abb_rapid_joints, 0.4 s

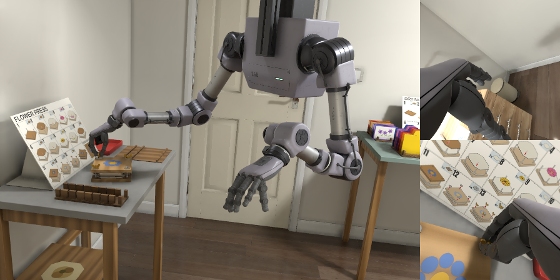R joints 5 29 88 5 -64 48, 501 -520 78, 5 3 -100, 74 -68 1, 6, tips 15 36 125, 21 56 126, 5 57 125, -12 42 56, -28 39 51. L joints -14 11 133 0 -69 0, 419 325 180, 23 18 -96, -97 9 -22, 96, tips 15 12 123, 26 -105 124, 5 -106 125, -16 -106 122, -40 -102 103. Torso joints 545. Base. Camera 1037 985 606, -57 -77 -28, -81 58 6
T_ROB_R: MoveAbsJ [5.1,29.3,88.5,4.7,-64.3,47.7], vmax, fine, tool0;
T_ROB_R: g_MoveTo 5.6;
T_ROB_R: Set_thumb [14.6,35.9,124.6];
T_ROB_R: Set_index [21.2,55.6,125.9];
T_ROB_R: Set_middle [5.0,57.4,124.9];
T_ROB_R: Set_ring [-11.7,41.9,56.0];
T_ROB_R: Set_little [-27.6,39.3,51.2];
T_ROB_L: MoveAbsJ [-14.2,11.1,133.4,-0.4,-69.0,-0.1], vmax, fine, tool0;
T_ROB_L: g_MoveTo 96.0;
T_ROB_L: Set_thumb [15.0,12.0,123.1];
T_ROB_L: Set_index [25.9,-105.4,124.4];
T_ROB_L: Set_middle [5.0,-106.2,125.3];
T_ROB_L: Set_ring [-16.1,-106.3,121.7];
T_ROB_L: Set_little [-39.7,-102.0,103.2];
Set_torso [545.1];
Set_base [0.0,0.0,0.0];

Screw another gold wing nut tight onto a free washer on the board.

T_ROB_R: MoveAbsJ [5.8,27.6,87.0,1.0,-64.7,51.1], vmax, fine, tool0;
T_ROB_R: g_MoveTo 0.0;
T_ROB_R: Set_thumb [16.6,48.8,120.5];
T_ROB_R: Set_index [20.2,48.0,123.1];
T_ROB_R: Set_middle [5.0,52.7,123.2];
T_ROB_R: Set_ring [-11.5,41.9,55.9];
T_ROB_R: Set_little [-27.3,39.3,51.1];
T_ROB_L: MoveAbsJ [-14.2,11.2,133.4,-0.3,-69.0,0.0], vmax, fine, tool0;
Set_base [-0.2,0.1,0.0];
